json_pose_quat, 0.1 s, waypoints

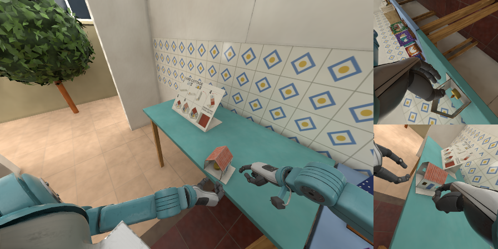R 470 -46 945, 0 -1 -100, 70 71 -1, 0, tips 32 78 95, 29 110 121, 6 40 64. L 413 97 910, 91 13 -39, -7 98 16, 27, tips 15 -26 124, 24 -68 126, 6 -67 125. Base. Head 31 37. Camera 132 45 1409, 69 42 -60, 52 -85 0
{"right": {"position": [0.470, -0.046, 0.945], "rotation": [0.001, 0.380, 0.925, -0.003], "gripper": 0.000, "thumb": [0.032, 0.078, 0.095], "index": [0.029, 0.110, 0.121], "middle": [0.006, 0.040, 0.064]}, "left": {"position": [0.413, 0.097, 0.910], "rotation": [0.546, 0.016, 0.833, 0.087], "gripper": 0.027, "thumb": [0.015, -0.026, 0.124], "index": [0.024, -0.068, 0.126], "middle": [0.006, -0.067, 0.125]}, "base": [0.000, 0.000, 0.000], "head": [0.545, 0.641]}

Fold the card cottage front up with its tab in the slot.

{"done": true}
